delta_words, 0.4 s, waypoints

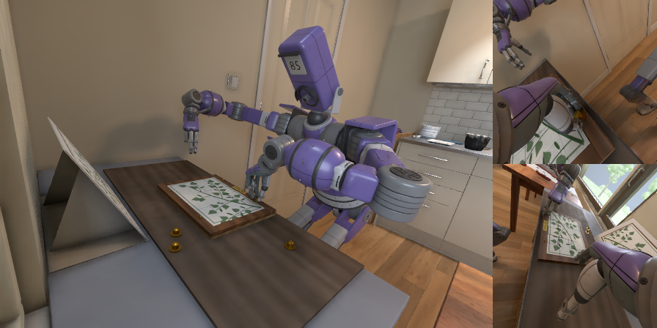R -201 253 975, 1 100 0, 20 0 -98, 96, tips 15 -11 123, 24 105 124, 6 105 125, -10 40 66. L 76 335 720, 2 100 0, 46 -1 -89, 16, tips 14 -32 124, 24 -65 125, 6 -60 124, -10 -43 56. Base. Camera 383, 3 30 95, 99 -11 0

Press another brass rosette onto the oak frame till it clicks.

Rt500500500i500500500r500500500 L up 5 tipaway 0 open 3t501502500i500501500m501497501r500503508 B500500500
